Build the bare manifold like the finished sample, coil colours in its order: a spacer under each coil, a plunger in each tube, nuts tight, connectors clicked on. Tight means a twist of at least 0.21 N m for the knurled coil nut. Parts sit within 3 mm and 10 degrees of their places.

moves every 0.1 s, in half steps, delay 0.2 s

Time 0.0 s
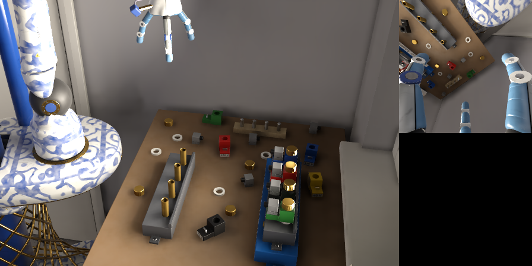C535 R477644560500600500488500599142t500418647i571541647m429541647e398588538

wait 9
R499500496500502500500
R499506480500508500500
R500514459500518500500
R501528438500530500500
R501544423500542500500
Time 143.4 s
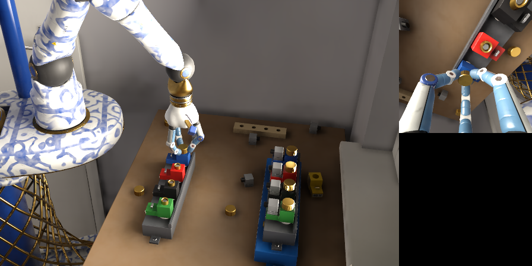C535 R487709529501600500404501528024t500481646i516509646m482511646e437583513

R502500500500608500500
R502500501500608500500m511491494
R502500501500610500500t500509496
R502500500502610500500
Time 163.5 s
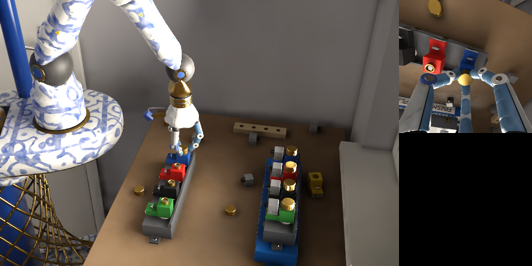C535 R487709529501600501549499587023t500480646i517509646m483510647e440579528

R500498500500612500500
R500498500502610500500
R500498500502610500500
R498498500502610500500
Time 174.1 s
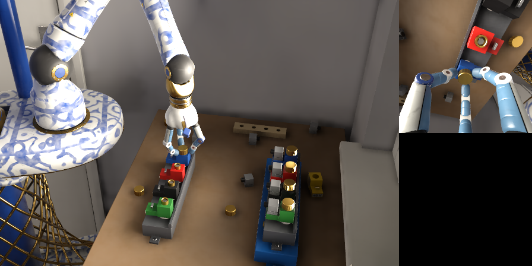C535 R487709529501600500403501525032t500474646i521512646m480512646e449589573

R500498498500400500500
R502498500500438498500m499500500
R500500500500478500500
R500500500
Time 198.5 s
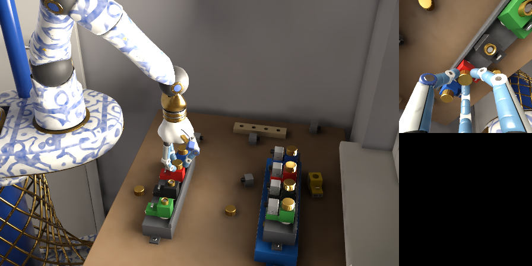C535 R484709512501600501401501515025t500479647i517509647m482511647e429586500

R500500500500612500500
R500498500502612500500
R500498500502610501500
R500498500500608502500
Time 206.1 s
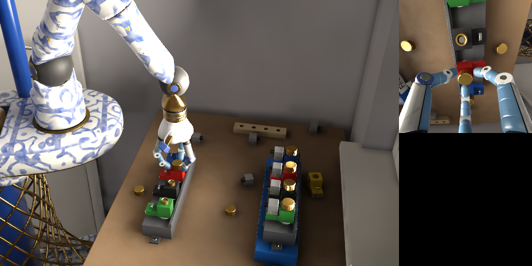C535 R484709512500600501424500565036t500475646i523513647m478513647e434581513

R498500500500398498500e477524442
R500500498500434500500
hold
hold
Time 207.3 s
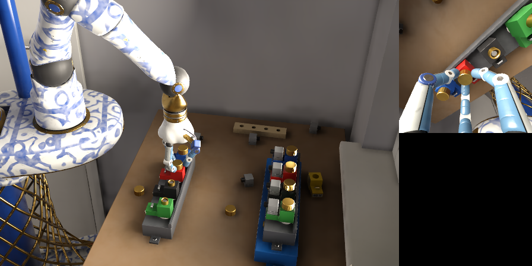C535 R484709512500600501400500491026t500479647i518511647m482510647e429587500

R500500500500586500500t500506497i492495495m509494495
R500500502500606500500t500511496i487494493m513491493
R500498502500610500500t500511495i486494493m514490492
R500498500500612500500m513490493
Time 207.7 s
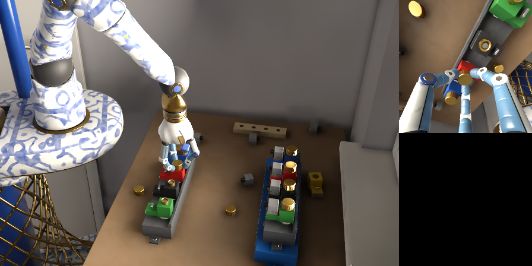C535 R484709512500600501405500533025t500479646i517509646m483511647e430585503

R500498500500610502500i486494493
R500498500500610502500t500510496
R500498500500610500500
R500498500500610500500
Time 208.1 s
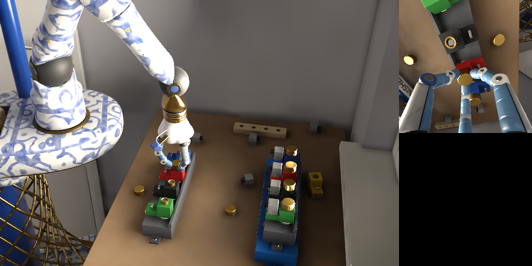C535 R484709512500600501459499591023t500480646i517509646m483510646e433582511

R500498500500610502500
R502498500500610502500
R500498500500612500500
R500498500500610500500
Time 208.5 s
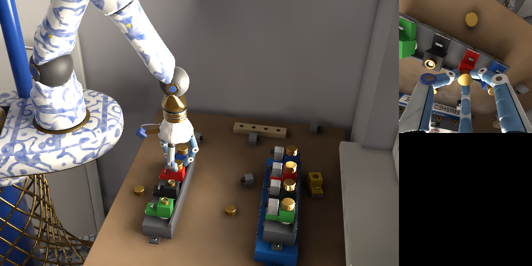C535 R484709512500600501538499592023t500480646i517509646m483510646e436580517

R500498500502610501500
R500498500502610501500i486495494m512489493
R500498500500612500500
R500498500500610500500
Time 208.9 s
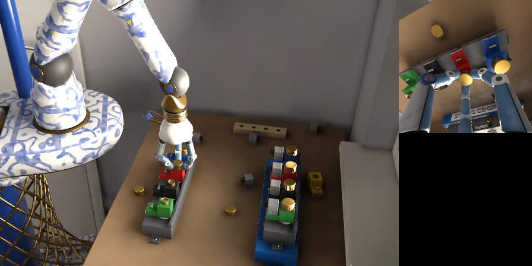C535 R484709512500600501594499535023t500480646i517509646m483510646e438580523

R500498500500610502500
R498498500500610502500
R498498500500610502500
R498498500500610502500i487493494m514491493
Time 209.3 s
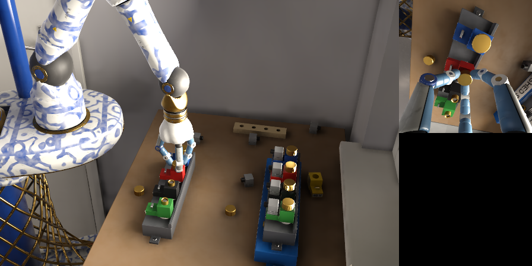C535 R484709512500600501590500456023t500480646i516510646m482509647e440579529

R498498500500612502500
R499498502500610500500
R499498502500610500500e505500519
R499498502502610501500
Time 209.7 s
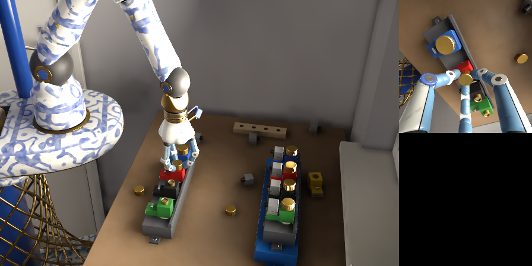C535 R484709512500600501529501404023t500480646i516510647m482510647e443580535

R499498502502608501500
R499498502500612502500
R499498502500610502500
R499498502500610502500
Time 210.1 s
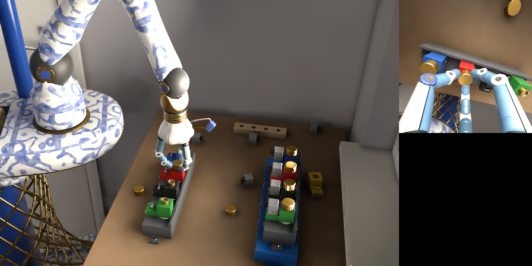C535 R484709511501600501451501413023t500481646i516510647m483510647e445580539

R499498504500610502500
R499498504500612502500
R499498504500612502500
R499500504500610502500
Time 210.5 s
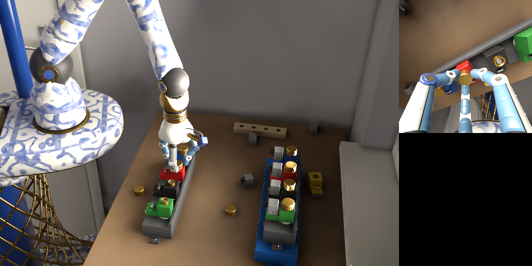C535 R484709511500600501403501477023t500480646i517510647m483510647e447582546

R499500502500610502500
R500500502500610502500
R499500502502602501500e525528556
R500500502502564500500
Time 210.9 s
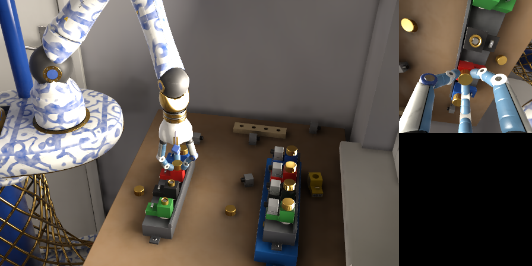C535 R484709511500600501417500555023t500480646i517509647m483509647e450584553

R501498504500524500500
R500498502
hold
Rt500508497i489496495m509493495
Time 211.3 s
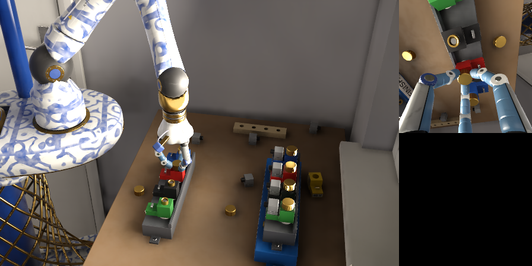C535 R484709512501600501444500583023t500479646i517509647m483509647e454588561

R500500502500500500500t500503499i496499498m503498498e504506507
Rt500499500i501500500m499500500e505508513
Rt500499500i501501500m499500500
R500500500500490500500t500498500i501501500m498501500e504506507
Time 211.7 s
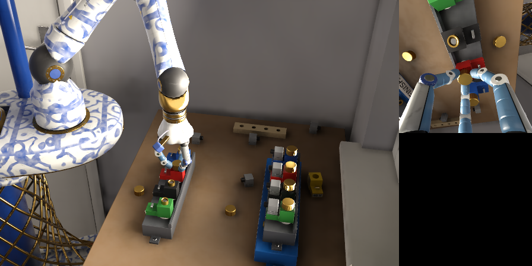C535 R484709512501600501445500583025t500479647i517509647m483510647e454589561

R500500500500452500500t500498500i501502500m498501500
R500500500500412500500t500496500i503502500m496502500
R498500499500390498500
R498500500500388498500t500499500e478474454
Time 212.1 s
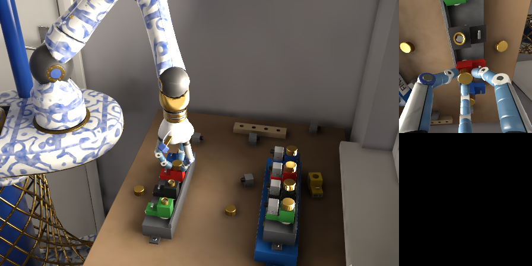C535 R484709512500600501427500568030t500476647i520511647m481510647e454589562

R500500500500388498500i502501500m498501500
R502500500500390498500i502501500m499501500
R500498500500390498500
R500498500500388498500
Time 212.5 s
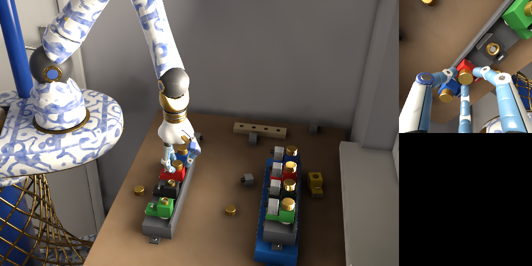C535 R484709512500600501400500493035t500474647i522512647m478512647e451585553

R500498498500388498500
R500500500500388498500i499500500
R500498500500390498500
R500498500500388498500
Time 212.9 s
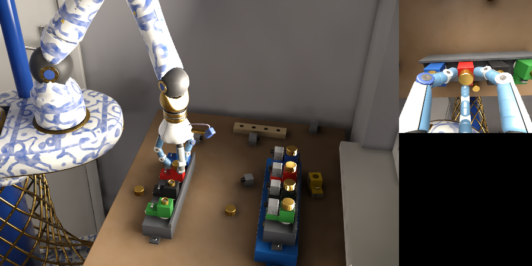C535 R484709512500600501438501422036t500475647i523513647m478512647e447582546

R500500500500388498500
R500500500500390498500
R500500500500388498500
R500498498500390500500
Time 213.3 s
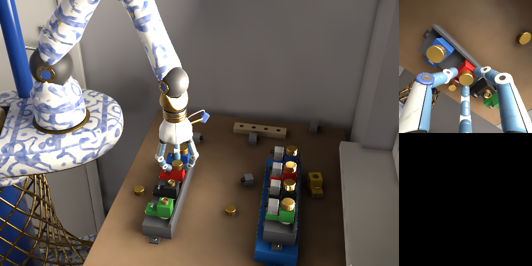C535 R484709512501600501516500401035t500475647i522513647m477512647e445580540

R500498498498390500500
R500500500498388499500
R500500500500388498500
R500500500500388500500
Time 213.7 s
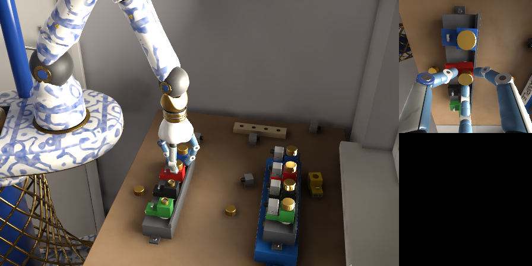C535 R484709512501600500583500444035t500475647i522513647m477512647e442579534

R500500500500390500500
R500500500500396500500
R500498500500432498500
hold
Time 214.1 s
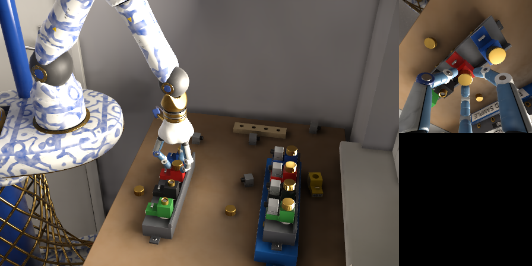C535 R484709512501600501597499522035t500475647i522513647m477512647e440579529

R500500500
hold
Rt500503500i497498500m503499500
Rt500505500i495497500m505498500
Rt500505500i495497500
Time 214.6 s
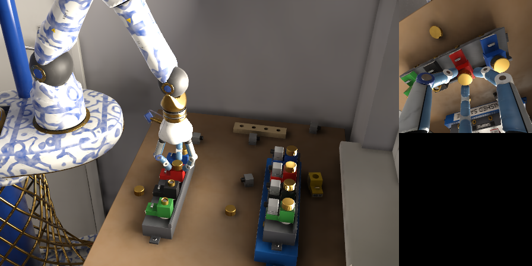C535 R484709512501600501591499541035t500475647i522513647m477512647e439579527

Rt500505500i495497500m505497500
Rt500500499i495497500m503498500
Rt500505498i493496497m507496497
R500500500500508500500t500513494i484491491m516491491
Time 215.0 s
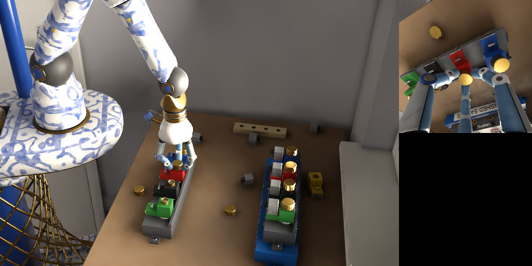C535 R484709512501600501591499541026t500479647i518510648m481511647e439579527

R500500500500544502500t500521490i476486484m524486484
R500500500500586502500t500522489i475486483m525485483
R500498500500608502500t500520490
R498498500500612500500m523484485
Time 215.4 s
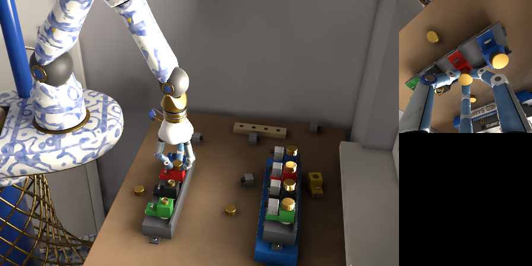C535 R484709512501600501598499520023t500480646i516509647m484511646e440579527

R498498500500612500500
R498498500502610501500
R499498502502610501500
R499498502500612502500m522483485
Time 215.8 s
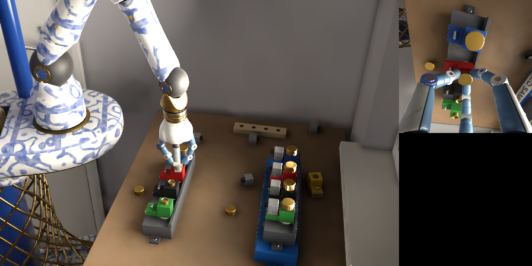C535 R484710512501600500582500442022t500481646i516509647m484511646e442579533

R499498502500612502500
R499498502502610501500
R499498502502610500500
R499498502500612502500
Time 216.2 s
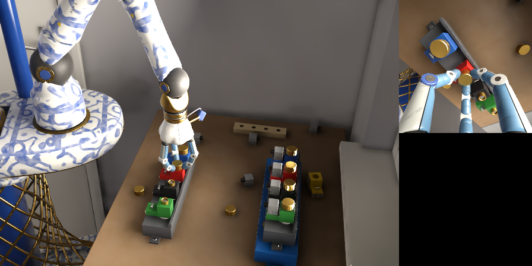C535 R484709511501600501514501401022t500481646i516509647m484511646e444580539

R499498504500610502500
R499498504500610502500
R499498502502612501500
R499500504502612501500
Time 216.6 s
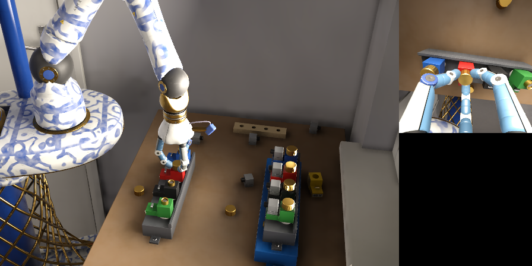C535 R484709511501600500437501422022t500481646i516509647m484510646e447581545

R499500504500610502500
R501498504500608502500
R501500504502602501500i474488483m521483485
R500500502502592501500
